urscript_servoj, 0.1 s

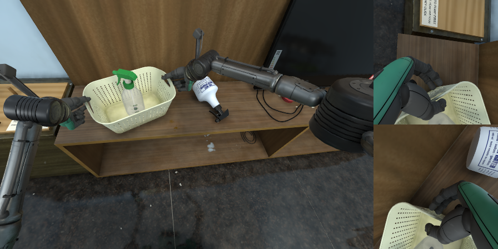R joints 106 26 -94 61 77 -37 126, 812 -54 558, 33 82 -46, 45 -56 -69, 24, tips 15 27 125, 23 66 126, 7 66 125, -10 40 66, -22 39 60. L joints 43 13 -8 105 2 -79 139, 704 233 558, 80 -39 -46, 6 -71 71, 24, tips 15 -27 124, 24 -66 125, 6 -66 125, -10 -40 66, -21 -39 60. Torso joints 7. Base. Head -10 25. Camera 307 -16 975, 55 -16 -82, -15 -98 9
servoj([1.8524, 0.4467, -1.6401, 1.0663, 1.3479, -0.6430, 2.1975]) # right
rq_move(191) # right
set_thumb([0.015, 0.027, 0.125]) # right
set_index([0.023, 0.066, 0.126]) # right
set_middle([0.007, 0.066, 0.125]) # right
set_ring([-0.010, 0.040, 0.066]) # right
set_little([-0.022, 0.039, 0.060]) # right
servoj([0.7460, 0.2262, -0.1364, 1.8361, 0.0346, -1.3872, 2.4184]) # left
rq_move(192) # left
set_thumb([0.015, -0.027, 0.124]) # left
set_index([0.024, -0.066, 0.125]) # left
set_middle([0.006, -0.066, 0.125]) # left
set_ring([-0.010, -0.040, 0.066]) # left
set_little([-0.021, -0.039, 0.060]) # left
set_torso([0.007])
set_base([0.000, 0.000, 0.0000])
set_head([-0.1738, 0.4378])

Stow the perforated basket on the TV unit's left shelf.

rq_move(222) # right
set_thumb([0.015, 0.033, 0.125]) # right
set_index([0.023, 0.060, 0.126]) # right
set_middle([0.007, 0.061, 0.125]) # right
set_little([-0.021, 0.039, 0.060]) # right
rq_move(217) # left
set_thumb([0.015, -0.032, 0.124]) # left
set_index([0.024, -0.061, 0.125]) # left
set_middle([0.006, -0.062, 0.125]) # left
set_ring([-0.010, -0.041, 0.066]) # left
set_little([-0.021, -0.040, 0.060]) # left
set_base([0.000, 0.000, 0.0001])
